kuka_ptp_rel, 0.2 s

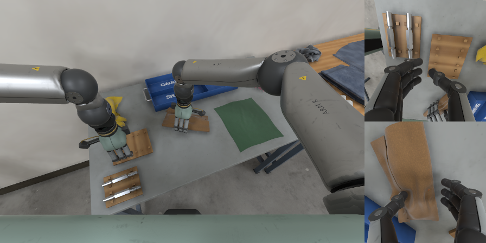R joints 88 3 -112 69 -68 4 -7, 575 -9 34, 3 -2 -100, -96 28 -3, 71, tips 0 -47 145, 23 42 147, 0 42 147, -23 41 147. L joints 105 50 -115 134 -74 -1 12, 379 223 130, -1 -1 -100, 93 36 -1, 12, tips 0 16 145, 23 -14 146, 0 -14 147, -23 -14 147. Torso joints 816. Base. Head 0 54. Camera 128 2 672, 58 0 -81, 0 -100 0

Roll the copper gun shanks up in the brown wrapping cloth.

R: PTP_REL {A1 0.35, A2 0.13, A3 0.22, A4 0.31, A5 -0.31, A6 0.13, A7 0.12}
R: GRIP(73.6)
L: GRIP(11.9)
